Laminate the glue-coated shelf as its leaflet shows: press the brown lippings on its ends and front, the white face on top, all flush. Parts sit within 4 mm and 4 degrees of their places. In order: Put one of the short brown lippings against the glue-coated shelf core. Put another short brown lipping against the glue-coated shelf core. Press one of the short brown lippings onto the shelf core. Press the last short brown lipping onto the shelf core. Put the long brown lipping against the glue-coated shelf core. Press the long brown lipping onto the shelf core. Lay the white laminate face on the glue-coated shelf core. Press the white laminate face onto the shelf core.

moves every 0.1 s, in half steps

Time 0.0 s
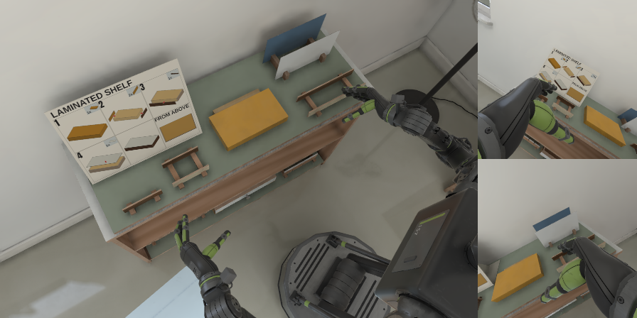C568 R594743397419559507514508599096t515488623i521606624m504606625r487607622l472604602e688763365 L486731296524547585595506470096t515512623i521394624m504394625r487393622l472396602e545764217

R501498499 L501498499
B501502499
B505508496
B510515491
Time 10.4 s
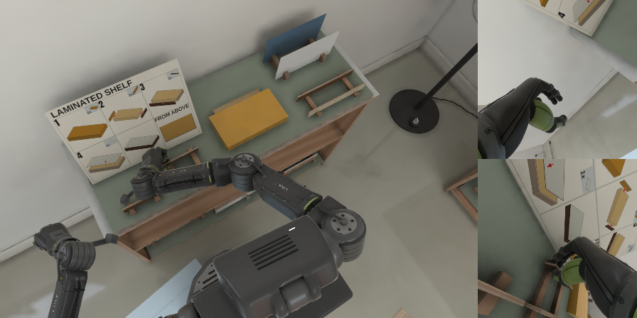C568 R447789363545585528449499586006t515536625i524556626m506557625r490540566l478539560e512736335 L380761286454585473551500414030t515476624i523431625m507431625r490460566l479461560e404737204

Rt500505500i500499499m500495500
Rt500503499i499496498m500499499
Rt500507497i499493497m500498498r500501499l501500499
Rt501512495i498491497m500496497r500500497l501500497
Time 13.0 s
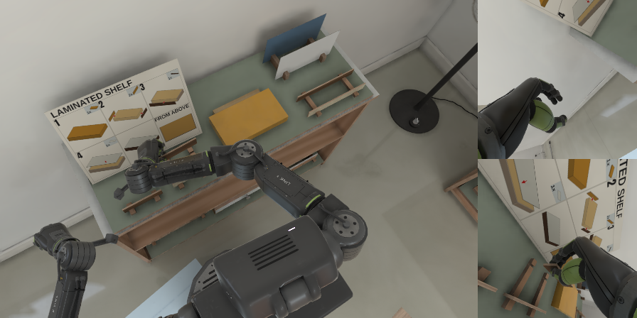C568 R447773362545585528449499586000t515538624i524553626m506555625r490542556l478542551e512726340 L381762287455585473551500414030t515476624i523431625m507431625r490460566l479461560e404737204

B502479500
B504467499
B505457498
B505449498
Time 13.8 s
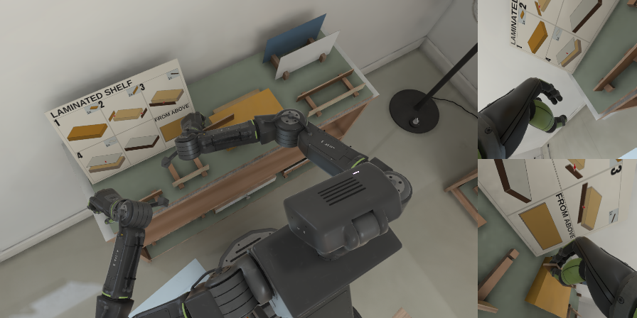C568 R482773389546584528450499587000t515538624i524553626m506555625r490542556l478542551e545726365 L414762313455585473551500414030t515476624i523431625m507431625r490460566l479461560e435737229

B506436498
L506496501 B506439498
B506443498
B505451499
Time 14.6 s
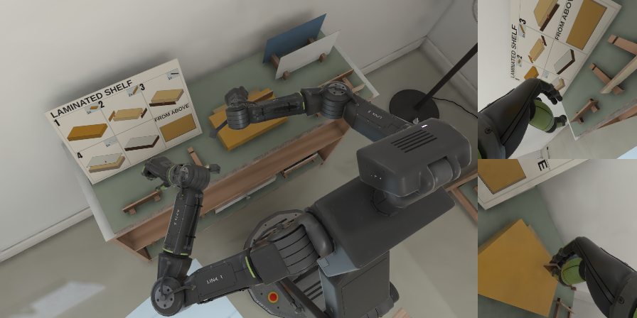C568 R514773411546585527450499587000t515538624i524553626m506555625r490542556l478542551e579726389 L446762337454585474550500413030t515476624i523431625m507431625r490460566l479461560e468737254

hold
Rt504513496r500501500
hold
hold
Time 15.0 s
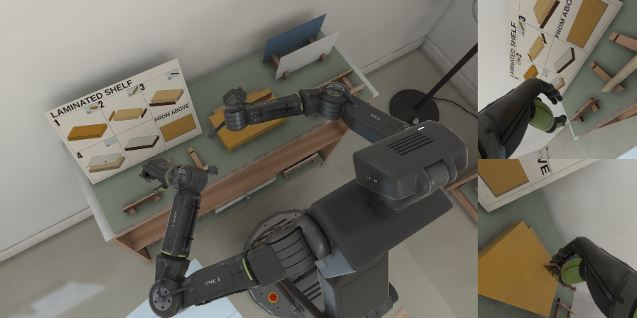C568 R512773411546584528450499587000t516538624i524553626m506554625r490543556l478542551e579726389 L445762336454585474550500413030t515476624i523431625m507431625r490460566l479461560e468737254

hold
hold
hold
hold
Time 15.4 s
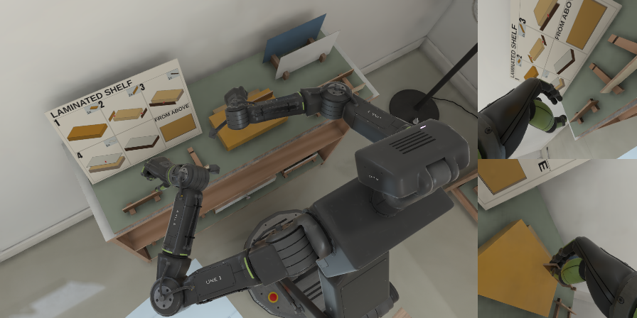C568 R513773411546585527450499587000t516538624i524553626m506554625r490543556l478542551e579726389 L446762336454585474550500413030t515476624i523431625m507431625r490460566l479461560e468738255

L501524498
L501548498
L503556499
L501550498
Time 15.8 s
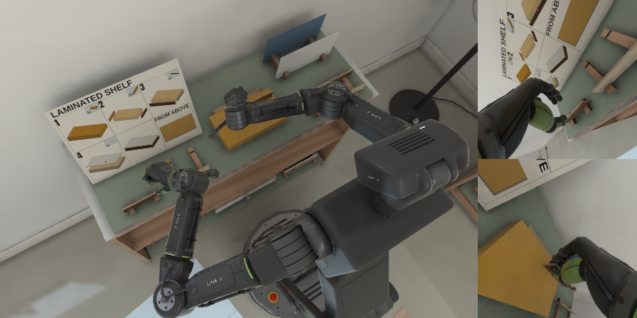C568 R513773411546585527450499587000t516538624i524553626m506554625r490543556l478542551e579726389 L445772336454585474550500414030t515476624i523431625m507431625r490460566l479461560e470740253

L501540498
L501526498500498500500
L503510499
Ri497491497m500495498
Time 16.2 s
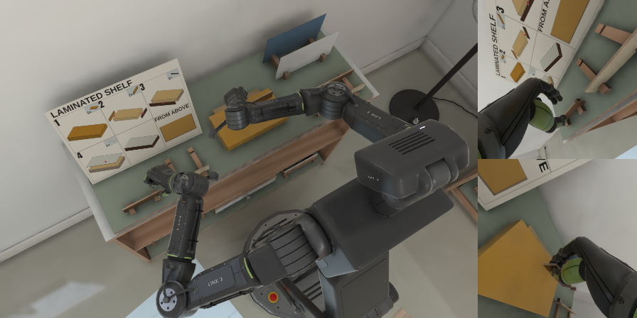C568 R513773411546585527450499587000t516538624i524553626m506554625r490543556l478542551e579726389 L445777336455585473551500414030t515476624i523431625m507431625r490460566l479461560e471742252

hold
hold
hold
hold
L504494502
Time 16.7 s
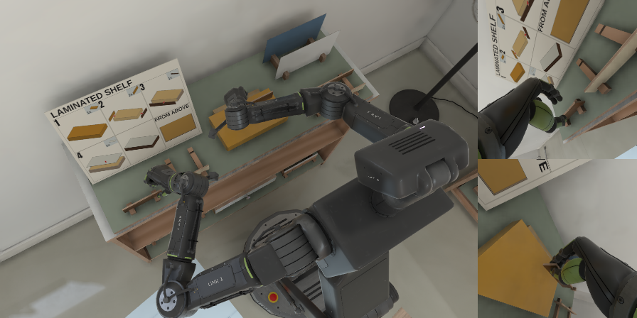C568 R513773411546585527450499587000t516538624i524553626m506555625r490543556l478542551e579726389 L445777336455585473551500414030t515476624i523431625m507431625r490460566l479461560e471742252

L505492503
hold
hold
hold
L502516501t500495500i500505500m500505500
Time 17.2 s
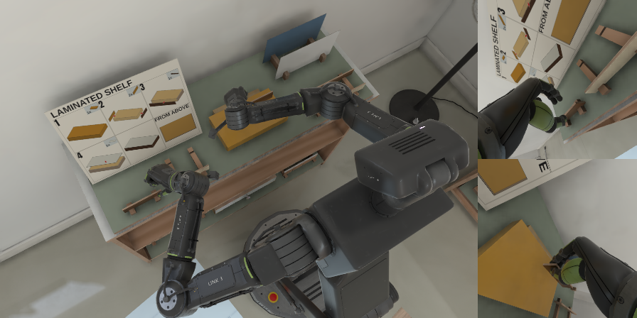C568 R513773411546585527450499587000t516538624i524553626m506555625r490543556l478542551e579726389 L445776336455585473551500414030t515476624i523431625m507431625r490460566l479461560e471742253

L499536502501500503500
L497544501t500495500i500505500m500505500
L497540501t500496500i500505500m500505500
L500534500t500496500i500505500m500505500
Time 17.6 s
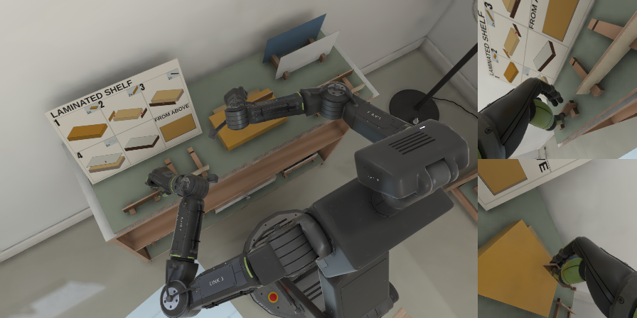C568 R513773411546585527450499587000t516538624i524553626m506555625r490543556l478542551e579726389 L444785337454585473551501414019t515471624i523437626m507437625r490460566l479461560e473746252

L503528499t500496500i500506500m500505500
L503516499t500496500i500506500m500505500
Lt500496500i500506500m500505500
Lt500496500i500506500m500505500
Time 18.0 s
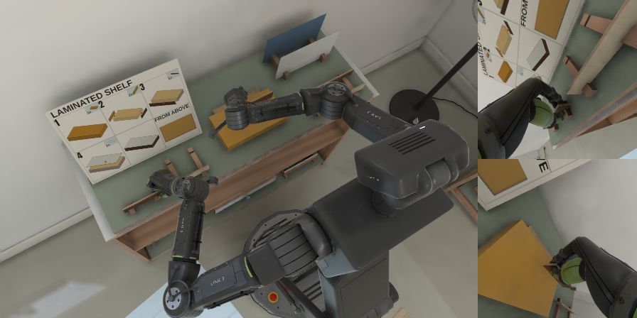C568 R513773411546585527450499587000t516538624i524553626m506555625r490543556l478542551e579726389 L444789337454585474551501414007t515466624i523444626m507443625r490460566l479461560e475747252

Lt500496500i500506500m500505500
Lt500496500i500502499m500505500
Lt500498499i499504498m499501499
Lt501493497i499506497m499502498r500500499l500500499
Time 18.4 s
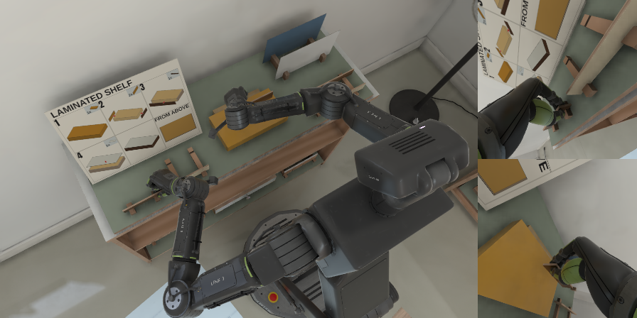C568 R513773411546585527450499587000t516538624i524553626m506555625r490543556l478542551e579726389 L444789337454585474551501414002t515464625i524446627m507447626r490460566l479461560e475747252

Lt501488496i499507497m499504497r500500497l501500497
Lt501486495i499506497
Li498506497r500500497
R507498499500498500500 L503492497i498506497r500500497l501500498
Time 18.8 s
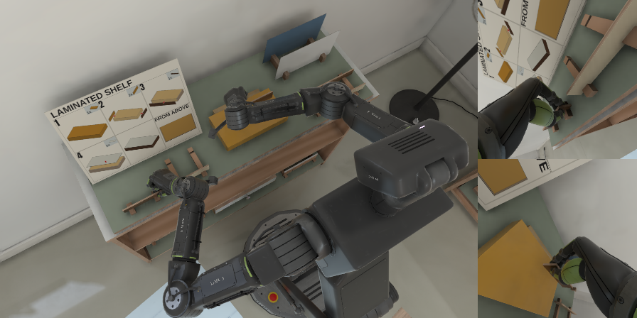C568 R513773411546585527450499587000t516538624i524553626m506555625r490543556l478542551e579726389 L444789337454585474551501414000t515463624i524448626m506448624r490460563l479461557e475747252

R519498498500488500500 L503466497i498506497l500500498
R532498497500478500500 L506438501500504500500i498507497r500500497l500500498
R542498495501470503500 L524434509500514500500i498506497r500500497l500500498
R549500494500466500500 L540450518500526500500
